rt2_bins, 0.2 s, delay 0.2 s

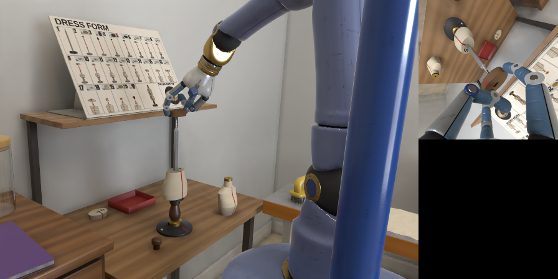R 570 -13 356, 54 16 -82, 79 24 57, 57, tips 0 28 103, 38 16 149, -37 15 149. Base. Camera -236 502 492, 78 -59 -21, -60 -80 4

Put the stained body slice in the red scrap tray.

0 136 131 130 128 128 127 180 128 128 128 128 128 128 128 128 128 128 128 128
